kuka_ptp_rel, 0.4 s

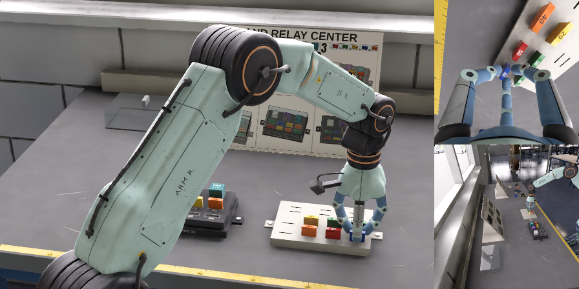R joints 27 33 83 6 54 -38, 489 -258 41, 1 0 -100, 99 12 1, 20, tips 0 -18 146, 16 9 147, -16 9 147. Torso joints 172. Base. Camera -665 -417 844, 82 31 -47, 34 -94 -3

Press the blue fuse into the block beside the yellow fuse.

GRIP(0.0)
SET_thumb({thumb_x 0.0, thumb_y 2.4, thumb_z 0.2})
SET_index({index_x -2.8, index_y -1.5, index_z 0.1})
SET_middle({middle_x 4.1, middle_y -2.9, middle_z 0.2})
